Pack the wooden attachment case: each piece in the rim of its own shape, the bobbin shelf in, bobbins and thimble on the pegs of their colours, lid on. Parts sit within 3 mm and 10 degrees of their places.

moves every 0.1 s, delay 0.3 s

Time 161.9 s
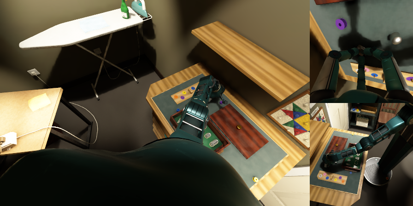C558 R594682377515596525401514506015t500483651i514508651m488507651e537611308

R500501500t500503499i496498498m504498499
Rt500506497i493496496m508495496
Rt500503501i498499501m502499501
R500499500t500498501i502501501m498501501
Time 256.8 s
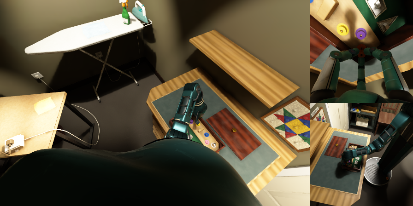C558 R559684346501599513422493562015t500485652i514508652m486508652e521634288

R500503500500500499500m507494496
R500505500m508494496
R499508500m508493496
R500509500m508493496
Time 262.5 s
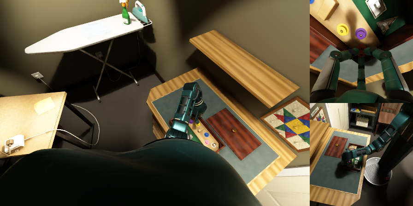C558 R559684346502599512422494563015t500485652i514508652m486508652e520633289

Rm507493496
Rm507493496
Rm507493496
Rm507493496
Rm507493496
Rm507493496
Ri493495497m507493496
Ri493495497m507493496
Ri493495497m507493496
Ri493495496m507493496
Rm507493496
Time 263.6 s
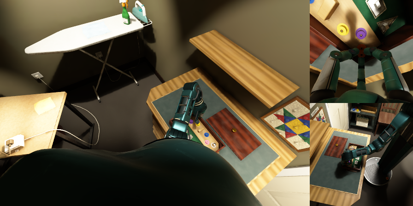C558 R559684346502599512422494563015t500485652i514508652m486508652e520633289

R500497500501502500500m507493496
R500494499504506499500m507493496
R500494499513515497500m507493496
R499495498522524495500m507493496
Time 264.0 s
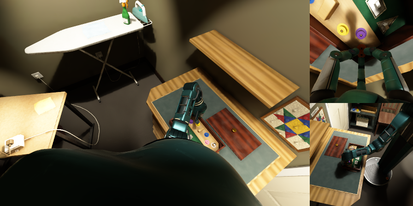C558 R559684346502599512422494563015t500485652i513508652m486508652e520633289

R498496497528531497500m507493496
R498499497529535502500m507493496
R499501498527536508500m507493496
R500501500525535512500m507493496
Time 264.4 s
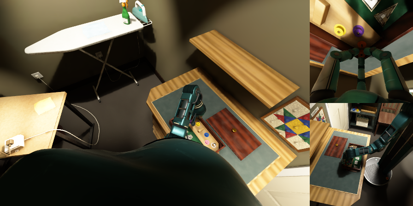C558 R559681346511595528437484576015t500485652i513508652m486508652e518637282

R501501500522533516500m507493496
R501501500519532519500m507493496
R501500500515531522500i494496497m507493496
R500500500513531524500i494496497m507493496
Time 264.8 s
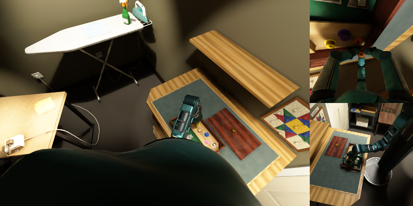C558 R559681346526580555484447584015t500485652i513508652m486508652e515642271

R500500500511531525500m507493496
R501500500510530525500m507492496
R501499501508530525500m507492496
R501499500505531527500m507492496
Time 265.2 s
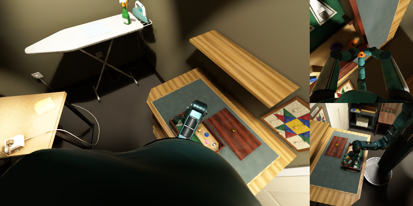C558 R559681346529574560540433563015t500485652i514508652m486508652e516642268

R501499500502532527500m507492496
R500500501499533527500m507492496
R500499502496535527500m507492496
R501499501493536526500i493496496m507492495
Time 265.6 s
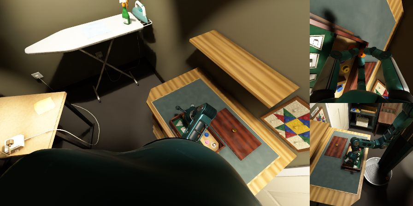C558 R559681346527579555584453526015t500485652i514508652m486508652e520642267

R501500501492537524500m507492495
R501500501491538522500m507492496
R501499501492539518500m507493496
R500500501494539515500i494496497m507493496
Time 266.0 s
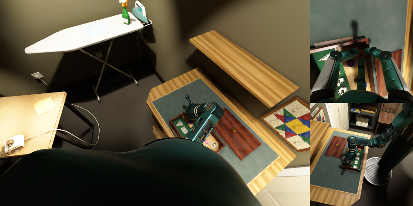C558 R559681346518591538597490478015t500485652i514508652m486508652e524640271

R499500501495539512500i494496497m507492496
R500500500496540511500i494496497m508492496
R500500500497541509500i494496497m508492496
R500500500498540507500i494496497m507492495
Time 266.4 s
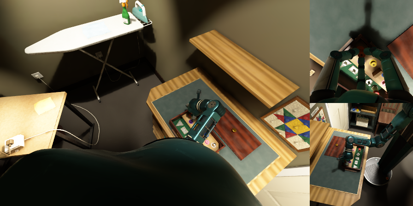C558 R559681346508598519569509429015t500485652i514508652m486508652e526639273

R499499500499535505500i494496497m507492495
R499500500499529504500i494496497m507492495
R500503501500518502500i494496497m507493496
R500506500500509500500i494496497m507493496
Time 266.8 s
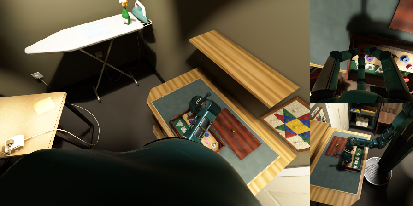C558 R559681346502599511515511402015t500485652i514508652m486508652e522641271

R500507499i494496497m507492496
R500506499500501500500i494496497m507492496
R500504500i494496497m507492496
Ri494496497m507492495
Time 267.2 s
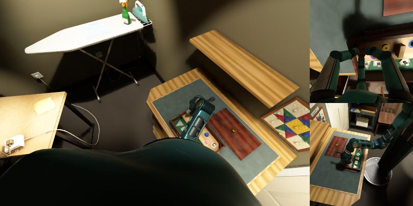C558 R559682346502599510485510402015t500485652i514508652m486508652e520641270

Ri494496497m508492495
Ri494496497m507492495
R500500500i494496497m507492496
Ri494496497m507492496
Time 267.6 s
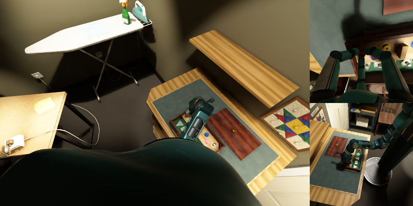C558 R559684346502599510484510402015t500485652i514508652m486508652e519642269

Ri494496497m507492496
Ri494496497m507492495
Ri494496497m508492495
Ri494496497m507492495
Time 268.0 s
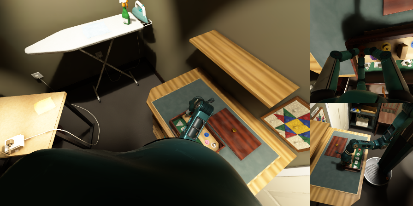C558 R559684346502599510484510402015t500485652i514508652m486508652e519642269

Ri494496497m507492496
Ri494496497m507492496
Ri494496497m507492496
Ri494496497m507492495
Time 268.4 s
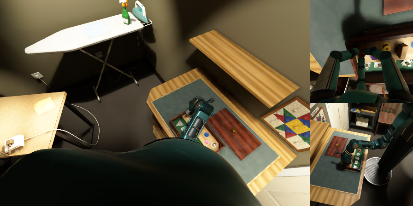C558 R559684346502599510484510402015t500485652i514508652m486508652e519642269

Ri494496497m508492495
Ri494496497m507492495
Ri494496497m507492496
Ri494496497m507492496
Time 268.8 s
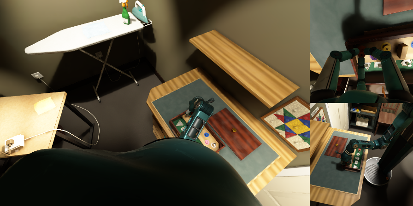C558 R559684346502599510484510402015t500485652i514508652m486508652e519642269

R499501500i494496497m507492496
R499502500499500500500i494496497m507492495
R499504500i494496497m507492495
R499505500i494496497m507492496
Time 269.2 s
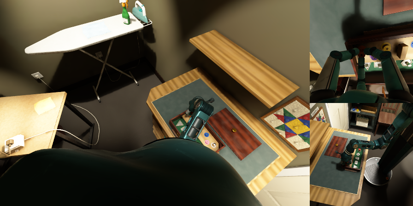C558 R559684346502599510484510402015t500485652i514508652m486508652e519642269

R499508499i494496497m507492496
R500509500i494496497m507492496
R500507500i494496497m508492495
R500505500i494496497m508492495
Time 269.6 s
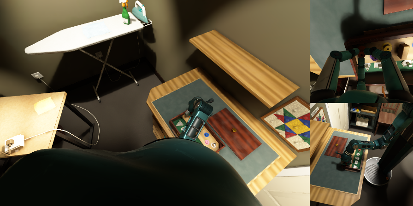C558 R559685346502600509484509402015t500485652i514508652m486508652e519642269

R500503500i494496497m507492496
Ri494496497m507492496
Ri494496497m507492496
Ri494496497m507492496
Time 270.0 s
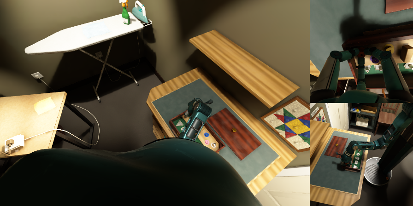C558 R559688346502600509484509402015t500485652i514508652m486508652e519642269

Ri494496497m507492496
Ri494496497m507492496
Rt500504498i496497498m505494497
R500501500t500501499i498499499m502498499
Rt500499500i501500500m499500500
Rt500499500i501501500m499501500
R500499500t500498500i502501500m498501500
